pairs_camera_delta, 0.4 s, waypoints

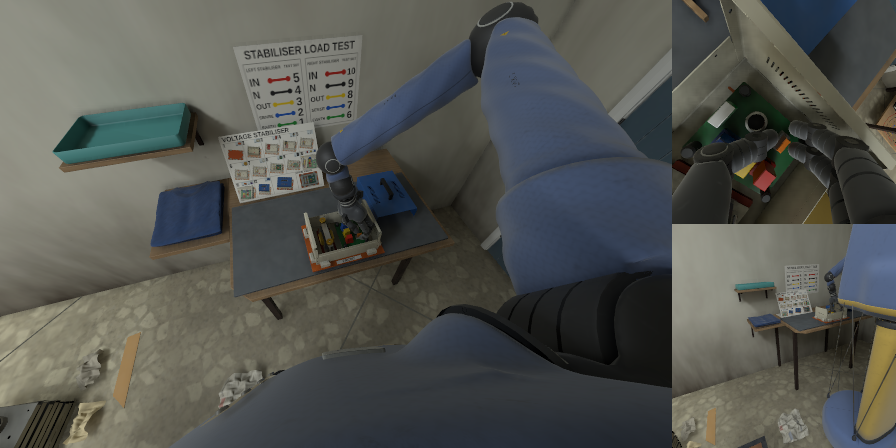R 97 31 898, 30 60 74, 78 28 -55, 12, tips 0 -19 176, 15 16 178, -15 17 178. Base. Head -17 53. Camera 1585, 0 -60 -80

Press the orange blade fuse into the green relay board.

position x=+0 y=-18 z=-25 rotation rx=-0.2 ry=+0.3 rz=-0.4 grip=+2 thumb thumb_x=+0 thumb_y=-1 thumb_z=+1 index index_x=+0 index_y=+0 index_z=+0 middle middle_x=+0 middle_y=+0 middle_z=+0 | base forward=+0 left=+0 turn_left=+0.0 | head pan=-0.1 tilt=+0.0
